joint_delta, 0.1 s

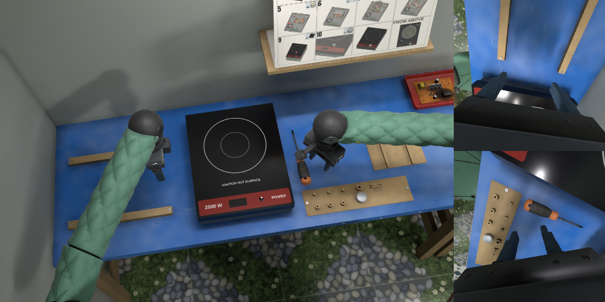R joints 61 36 -77 113 -115 94 -46, 664 -60 107, 1 0 -100, 87 49 1, 46. L joints 52 55 -54 100 70 -96 120, 774 398 152, 0 0 -100, 99 -13 0, 90. Torso joints 767. Base. Camera 105 317 1415, 46 -8 -89, -26 -96 -5

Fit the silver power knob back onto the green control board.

R503528487532505492416500 B500500500
